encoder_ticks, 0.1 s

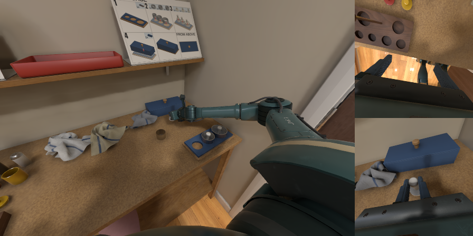R joints 76 60 -96 92 -159 33 -104, 647 -345 113, 87 0 -50, -1 -100 -1, 23. L joints 124 69 -108 113 107 -98 44, 388 319 258, 0 0 -100, 0 -100 0, 110. Torso joints 336. Base. Head -32 36. Camera 104 -46 520, 69 -43 -58, -52 -85 0
2915,2729,960,3095,237,2425,865,23,3460,2830,817,3338,3260,934,2548,110,336,0,0,2048,1689,2452

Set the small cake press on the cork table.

2896,2723,965,3085,214,2419,880,20,3460,2830,817,3338,3260,934,2548,110,336,0,0,2048,1690,2453
